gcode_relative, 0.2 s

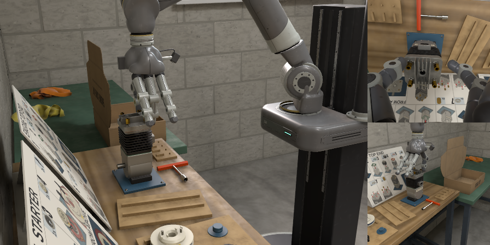R 615 65 1048, 0 2 -100, -1 100 2, 79, tips 0 -55 176, 30 125 157, 0 48 178, -30 124 157. Base. Camera 897 1036 1364, -35 -88 -33, -92 38 -2

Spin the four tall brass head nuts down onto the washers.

G91 G1 X-10.6 Y-26.0 Z0.5 A0.0 B0.0 C0.0 S73.8
M100 (thumb) 0.0 1.1 0.2
